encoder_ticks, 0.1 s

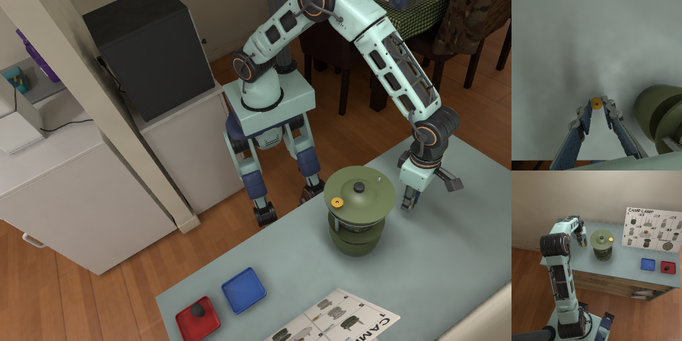R joints -28 44 -6 89 5 48 -6, 544 218 918, 1 0 -100, 42 -91 1, 25. Torso joints 394. Base. Camera 878 -192 1706, -63 7 -77, 34 92 -20
1735,2544,1976,3055,2109,2591,1983,25,394,0,0,2048

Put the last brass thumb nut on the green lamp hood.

1757,2488,2004,3043,2073,2659,1874,17,394,0,0,2048
